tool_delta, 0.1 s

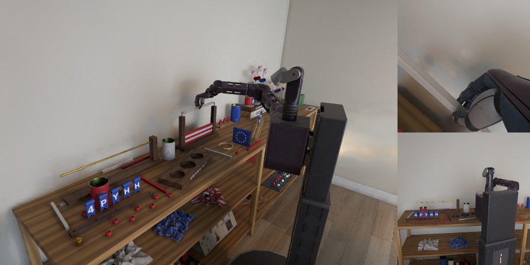R 12 451 1594, -17 97 15, -78 -23 59, 8, tips 13 29 105, 17 50 106, 3 50 105, -10 49 102, -23 46 92. Base. Camera 701, 1 37 93, 100 -3 0

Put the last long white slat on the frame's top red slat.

R500499503494501499492t500510497i500494498m500498499r499498499 B500500500
